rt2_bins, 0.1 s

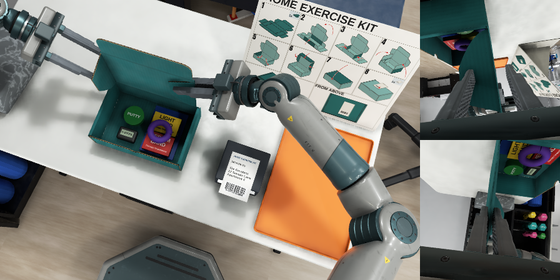R 640 96 927, -3 87 -49, -100 -3 1, 9. L 632 314 914, 1 -86 -51, 100 1 1, 54. Base. Camera 317 -93 1767, 25 9 -96, 33 -94 0

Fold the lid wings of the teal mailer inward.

0 128 128 128 128 128 128 247 132 118 129 128 128 128 146 128 128 128
